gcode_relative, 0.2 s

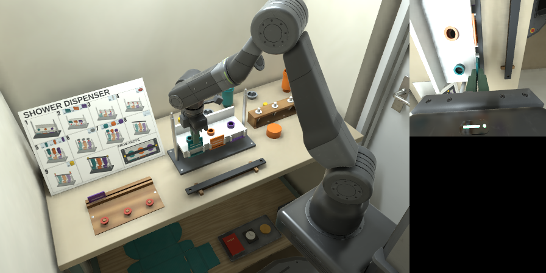R 512 201 128, 0 0 -100, -99 11 0, 3. Base. Camera -230 614 907, 63 -39 -67, -54 -84 -3

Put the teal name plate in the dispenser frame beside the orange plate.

G91 G1 X-0.5 Y0.0 Z-1.6 A0.0 B0.0 C0.0 S0.0
